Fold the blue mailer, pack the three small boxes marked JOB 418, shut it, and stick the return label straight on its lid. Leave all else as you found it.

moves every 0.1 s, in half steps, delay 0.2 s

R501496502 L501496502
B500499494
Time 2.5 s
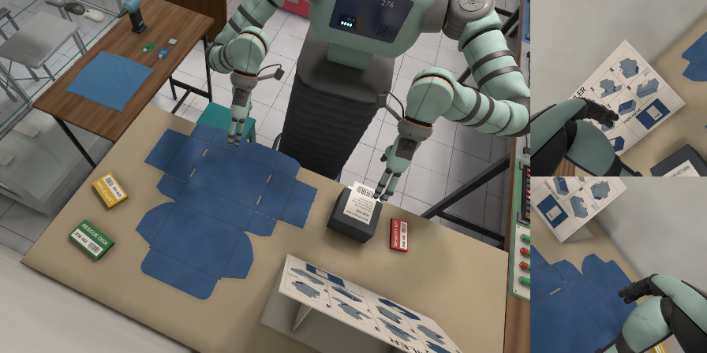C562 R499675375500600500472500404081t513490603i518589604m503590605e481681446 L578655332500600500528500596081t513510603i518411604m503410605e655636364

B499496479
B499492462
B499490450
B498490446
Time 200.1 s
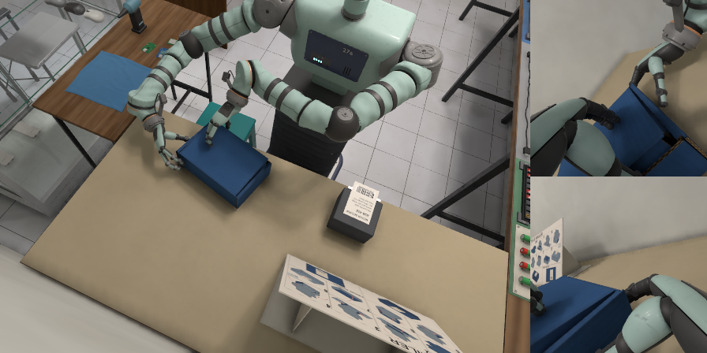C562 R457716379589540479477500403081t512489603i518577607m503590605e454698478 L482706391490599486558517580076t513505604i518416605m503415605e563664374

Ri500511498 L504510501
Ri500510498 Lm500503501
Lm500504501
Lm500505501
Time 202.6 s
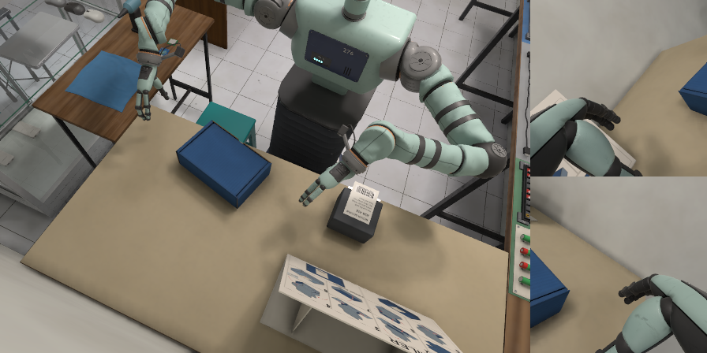C562 R439690401517595474460482410081t512489603i518589604m503589605e449655507 L549685334473596493569524568075t513505605i518417605m503417605e652660351

R561504421481506515500 L605496479501498501500
R556502411479506514500 L606496493500498503500
R562502411479506514500 L604496516500498503500
R568502416482506514500 L601494535500498503500
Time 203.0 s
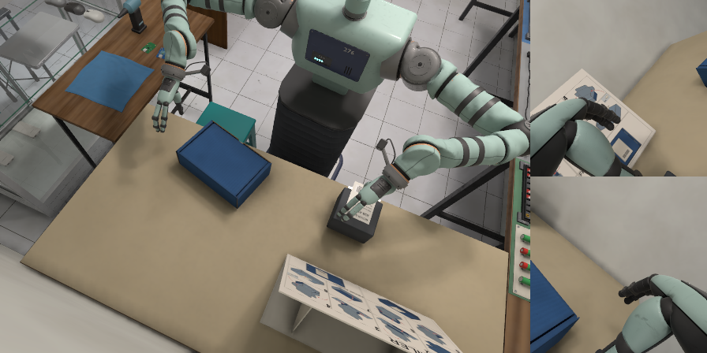C562 R451691387500593463460467415081t512489603i518589604m503589605e446666496 L572685326471596493568525569075t513505605i518417605m503417605e672651364

R578502425482506514500 L568494532501498501500
R587502436484506512500 L526496516
R595506446486506512500
R598506454486504512500
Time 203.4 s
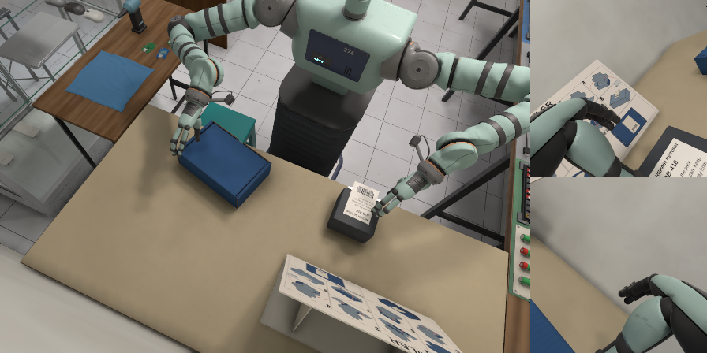C562 R466691368489586451460451422081t512489603i518589604m503589605e449686472 L592684330469595493566527570075t513505605i518417605m503417605e683631384

R603504467484504512500
R608502476484506512500e569552427
R609502490484506512500e572544436
R609504502484504512500e575544450
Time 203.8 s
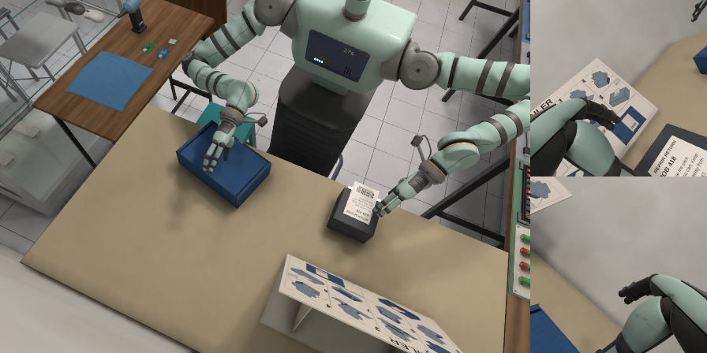C562 R487693357479579443462439430081t512489603i518589604m503589605e462701453 L592684330470595493566526570075t513505605i518417605m503417605e683630385

R607504516481506515500e576542464
R606506529480508517500e577540475
R606506523478508518500e578530473
R604508510478508518500e573514464
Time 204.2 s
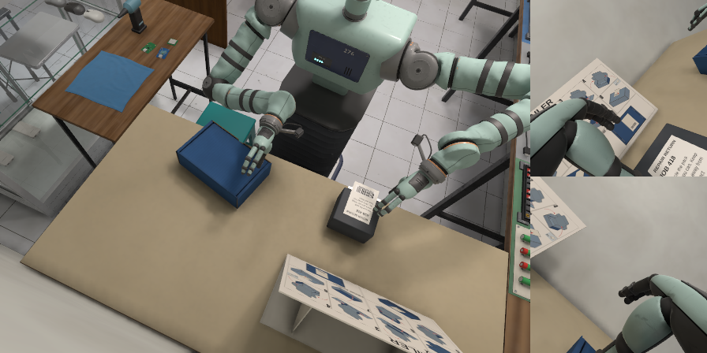C562 R511693356468568434466427441081t512489603i518589604m503589605e479711441 L592684330470595493566526570075t513505605i518417605m503417605e683630385

R570504504484504512500e547502469
R526500502
hold
hold
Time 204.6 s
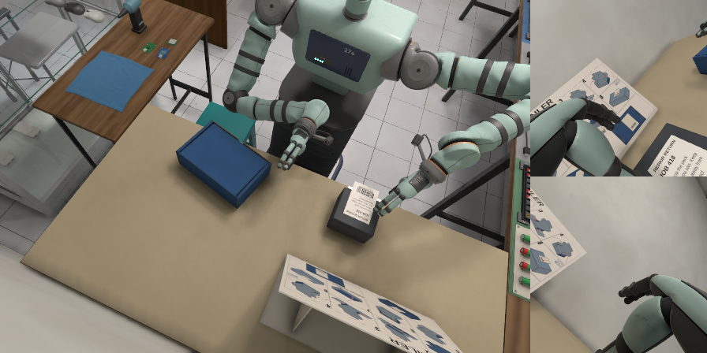C562 R532694358457553427473415454081t512489603i518589604m503589605e494715434 L593684330470595493566526570075t513505605i518417605m503417605e683631385

hold
R500496503
L500498503
R497496503 L496498504
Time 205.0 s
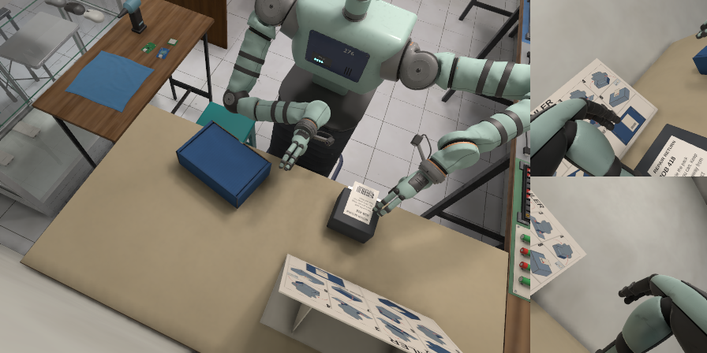C562 R532695358457553427473415454081t512489603i518589604m503589605e494715434 L592684330470595493566526570075t513505605i518417605m503417605e683631385

hold
hold
hold
L500496503
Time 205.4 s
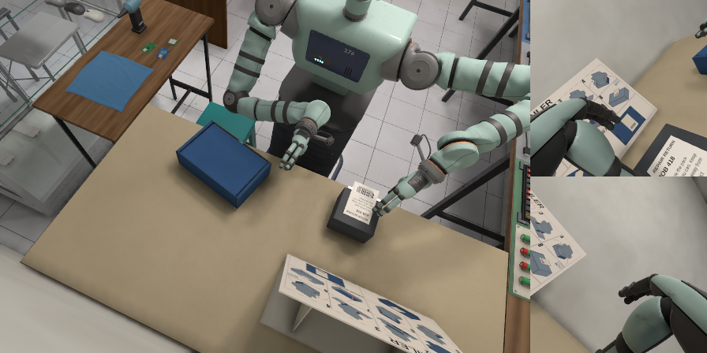C562 R532694358457553427473415454081t512489603i518589604m503589605e494715434 L592684330470595493566526570075t513505605i518417605m503417605e683631384

B499502501
B493509504
B483520508
B475531512
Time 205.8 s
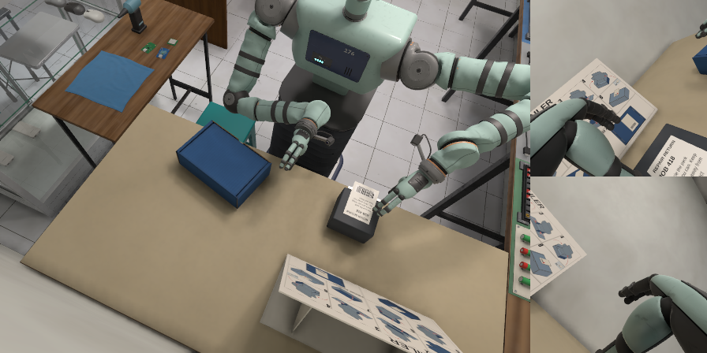C562 R533695358458553427473415454081t512489603i518589604m503589605e494715434 L593684331470595493566526570075t513505605i518417605m503417605e684631385

B469539516
B465544518
B464544518
B467540516
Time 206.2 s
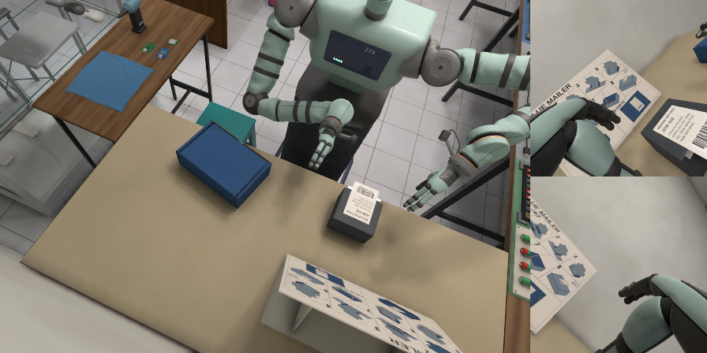C562 R556694360461553425475415453081t512489603i518589604m503589605e511715434 L617684335470595492563526573075t513505605i518417605m503417605e702630392

B473533514
B481524510
B490513505
hold
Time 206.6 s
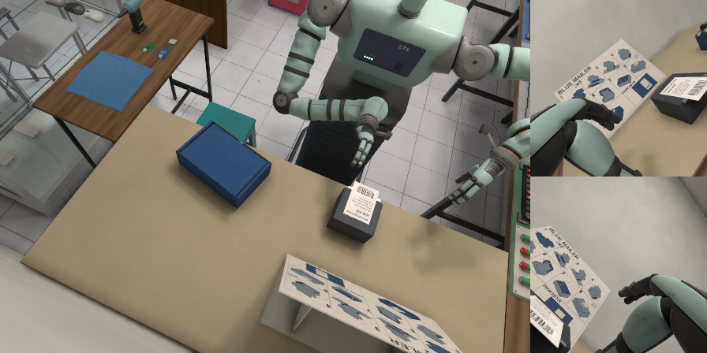C562 R583694363464553423478415452081t512489603i518589604m503589605e535715435 L645684341470595491560526576075t513505605i518417605m503417605e728631402

hold
hold
hold
hold
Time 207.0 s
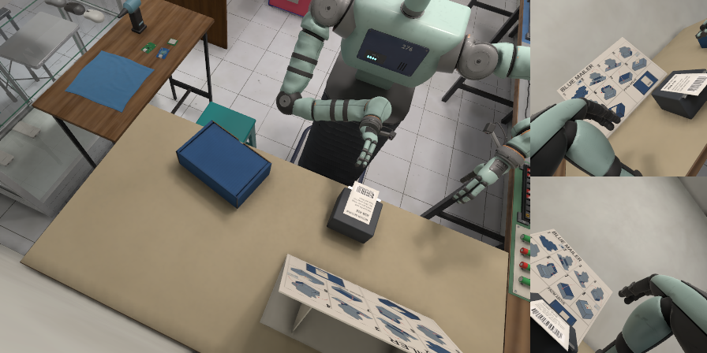C562 R584695363465553423478415452081t512489603i518589604m503589605e539715436 L646684341471595491560526576075t513505605i518417605m503417605e733632403

hold
hold
hold
R532492506509500495500t500503501i500497501m500497500
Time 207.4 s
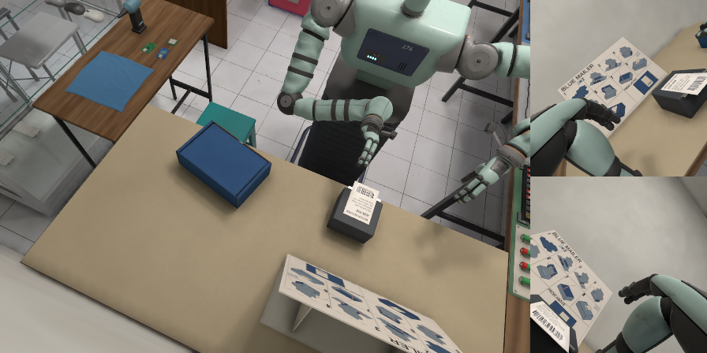C562 R585694364464553423478415452081t512489603i518589604m503589605e539715435 L647684342470595491559526576075t513505605i518417605m503417605e733631404

R565490509517500492500t500509501i500491501m500491500
R561502504512500495500t500511501i500489501m500489500
R538522495t500512500i500488500m500489500e530500494
R511546482491500502500t500511500i500489500m500488500e492496497
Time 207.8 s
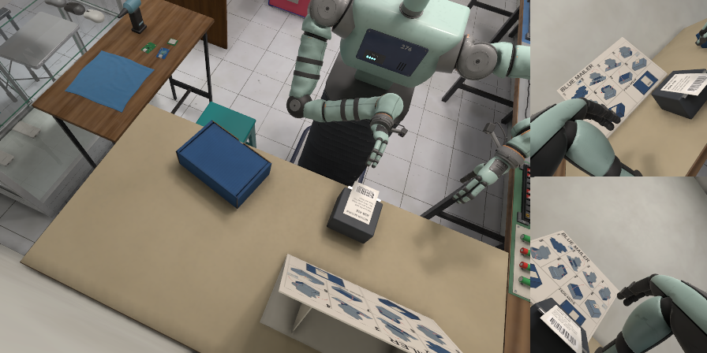C562 R594694364466560427475420446075t512495605i518582606m503583605e549717434 L647684341470595491559526576075t513505605i518417605m503417605e733631404

R491560476484500506500t500512500i500489500m500488500e470496500
R489540485488498505500t500505500i500498500m500499500
R494510497t501517498i500490499m500495499
Rt500503500i500497500m500496500
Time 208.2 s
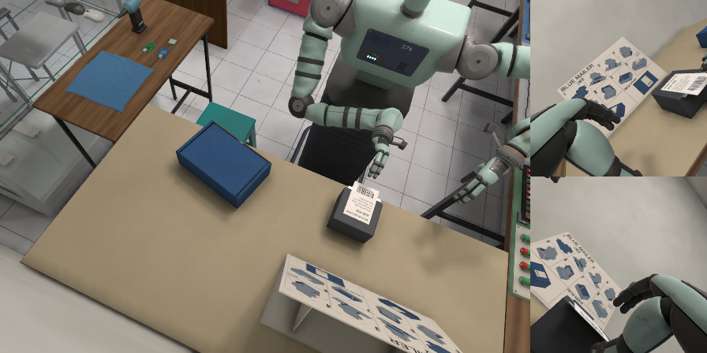C562 R596704360464554424477416451047t513509605i518569606m503569606e550717434 L647684341471595491559526576075t513505605i518417605m503417605e733631404

Rt501509499i500493499m500494499
R499498501t500499500i500498500m500498500
R495502488t500503500i500495500m500495500
R491504476
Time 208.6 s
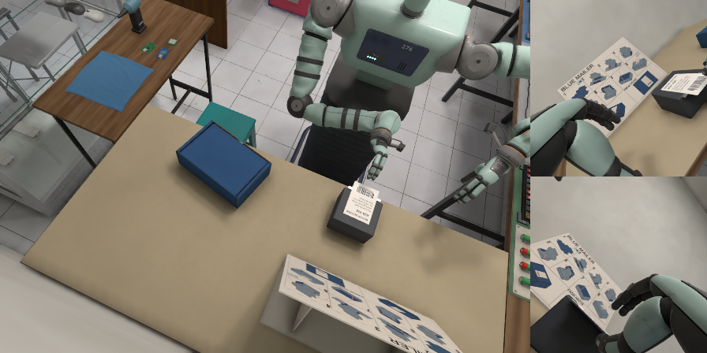C562 R596705360465553423478415452033t513518604i518563605m503565605e548716434 L647684342470595491559526576075t513505605i518417605m503417605e733631404

R491506473i500496500m500495500
R490506474t500503500i500496500m500495500
R490504480i500496500m500495500
R492502485t500503500i500496500m500495500
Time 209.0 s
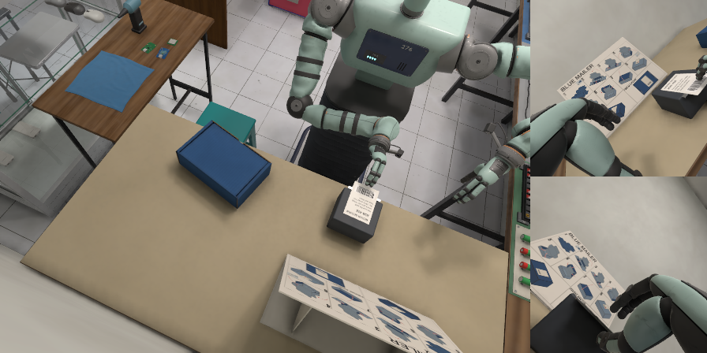C562 R594707354465553423478415452027t513520604i518558605m503560605e548715432 L647684341470595491559526576075t513505605i518417605m503417605e733631404

R495498494t500503500i500496500m500495500
Rt500503500i500496500m500495500
Rt500503500i500495500m500495500
Rt499503500i500495500m500495500
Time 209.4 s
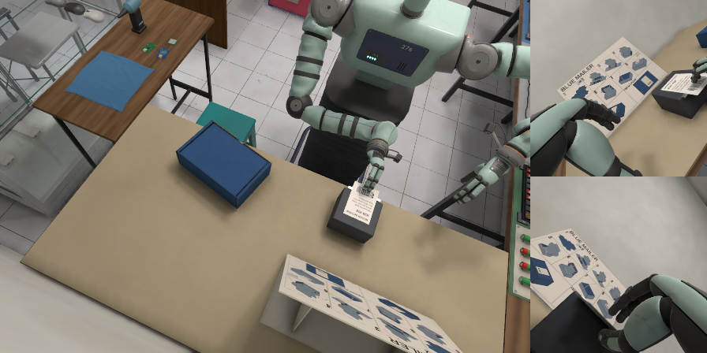C562 R593707351465553423478415452018t513523604i518553605m503554605e547714431 L647684341470595491559526576075t513505605i518417605m503417605e733631404

Rt499503500i500495500m500495500
Rt500504500i500495500m500495500
Rt500504500i500495500m500495500
Rt500504500i500495500m500495500
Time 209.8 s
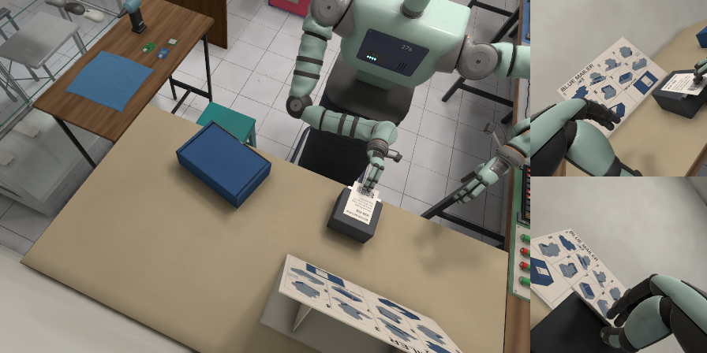C562 R593707351465553423478415452009t513526604i518547605m503548605e547714431 L647684341470595491559526576075t513505605i518417605m503417605e733631404

Rt500504500
Rt500505500i500499499m500500499
R499498501t500503499i500497499m500498499
Rt501506498i499494498m501496498
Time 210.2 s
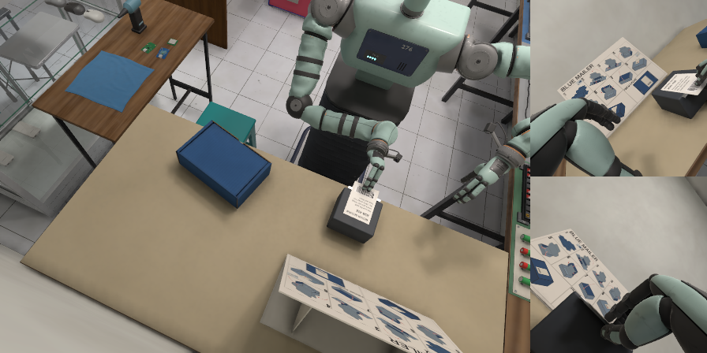C562 R593707351465553423478415452003t513529605i518544606m503544606e547714431 L647684342470595491559526576075t513505605i518417605m503417605e733631404

Rt501510496i499493497m501495498
R499496501t501512496i499493497
R500484503
R503470506t501509497i500492497
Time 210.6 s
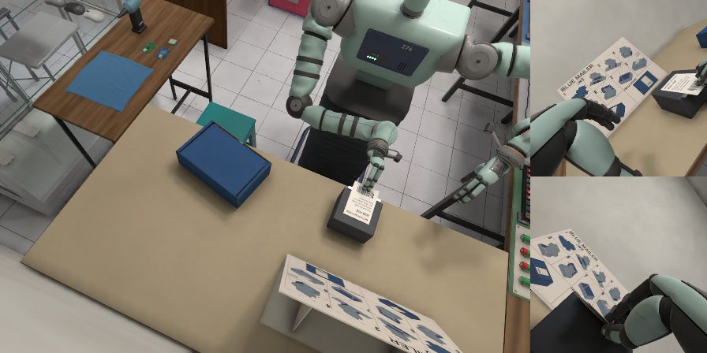C562 R593707351465553423478415452000t513530604i517542605m504543605e547714431 L647684342470595491559526576075t513505605i518417605m503417605e733631404

R504452510e502488487
R506438519e505486485
R510432526m500496498e512490489
R514434536e520496492
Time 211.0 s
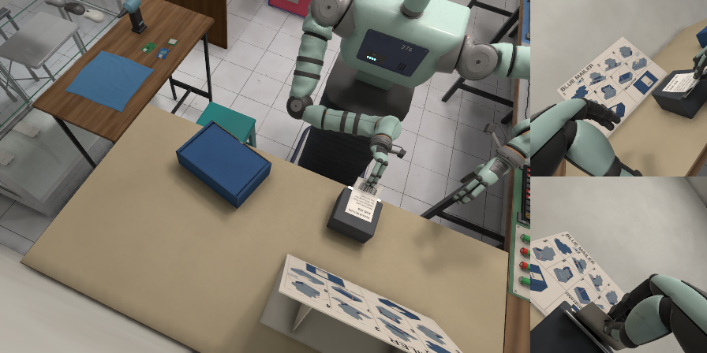C562 R593700352465554423478416451000t513533603i518541605m504542605e547712430 L647684341470595491559526576075t513505605i518417605m503417605e733631404

R520434552e530502497
R526438561e538506500
R516458542497502500500
R505484517
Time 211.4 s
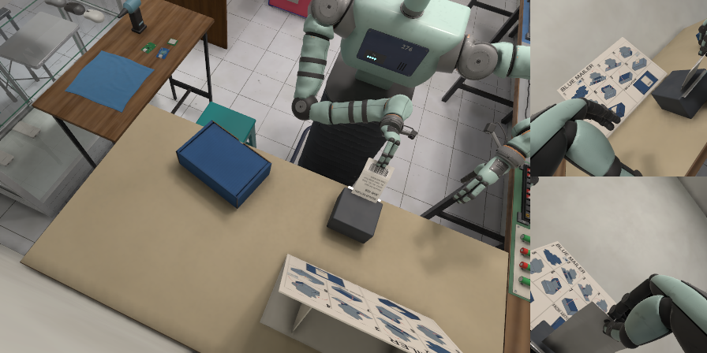C562 R597686361465554423478416451000t513532604i518541605m504542605e552712428 L647684341470595491559526576075t513505605i518417605m503417605e733631404

hold
hold
hold
hold
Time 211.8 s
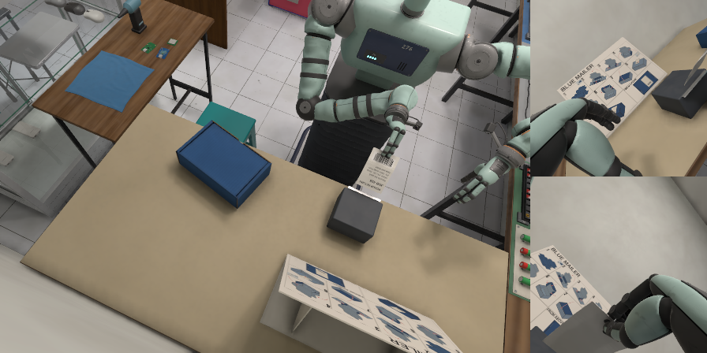C562 R599682365465553423477415452000t513532604i518541605m504542605e555712428 L647684341470595491559526576075t513505605i518417605m503417605e733631404

R456496508500502500500
R412494510500504500500e427504518
R395492498500506500500e414494516
R396492481500506500500e417486513
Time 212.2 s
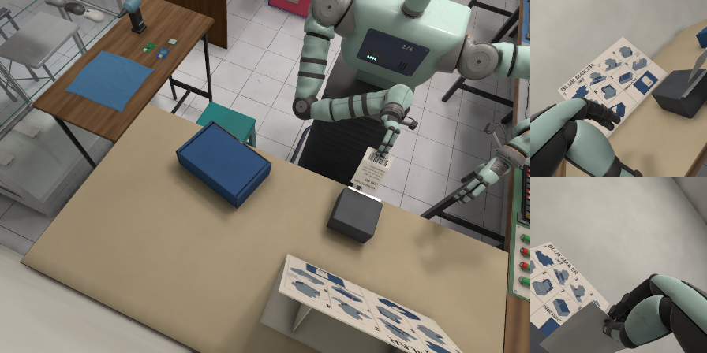C562 R593682365464553423477415452000t513532604i518541605m504542605e552713429 L647684341470595491559526576075t513505605i518417605m503417605e733631404

R401494471499506501500e420480513 L500498503
R402492470499506501500e423474516
R401492474500506500500e425472522
R399492481500504500500e425470528
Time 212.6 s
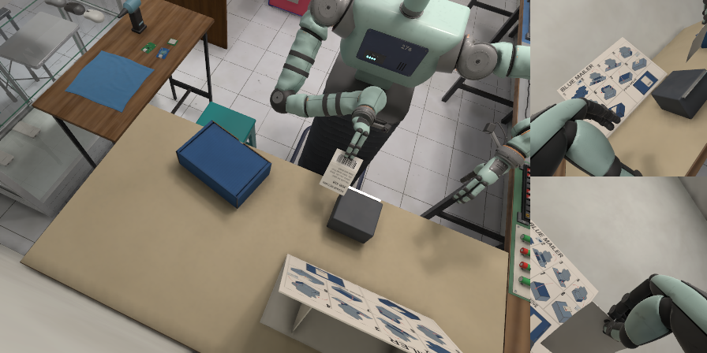C562 R570681360461553425475415453000t513532604i518541605m504542605e533710433 L647684342470595491559526576075t513505605i518417605m503417605e733631404

R397494488500504500500e426470535
R396494492500506500500e429468541
R397494499e431466546
R398494504500504500500e435464554
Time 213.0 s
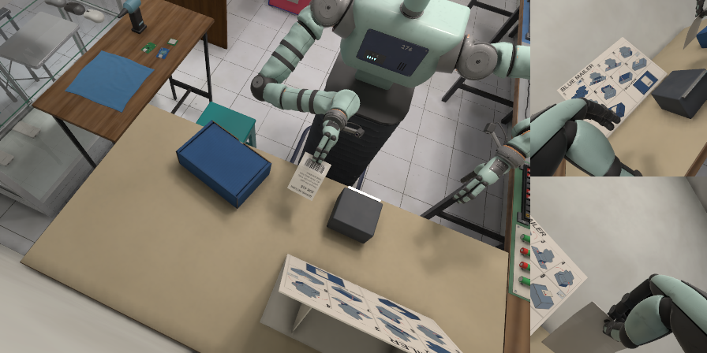C562 R547681356458553426474415454000t513532604i518541605m504542605e516704440 L647684342470595491559526576075t513505605i518417605m503417605e733631404

R396494511500504500500e441462557
R397492518500504500500e445460561
R398494525500506500500e449460566
R401494531e454456569
